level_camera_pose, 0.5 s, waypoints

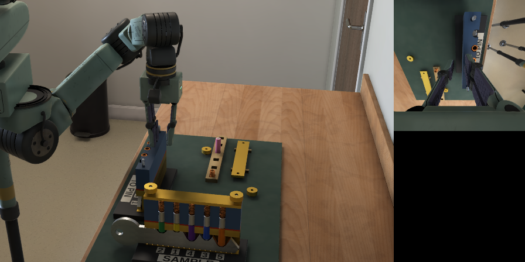R -69 574 1145, 0 100 0, -99 0 14, 23. Base. Camera 744, 1 44 90, 100 -2 0
R483644536500600500401500514023 B500500500

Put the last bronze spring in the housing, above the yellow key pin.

R510662554500600500401500514023
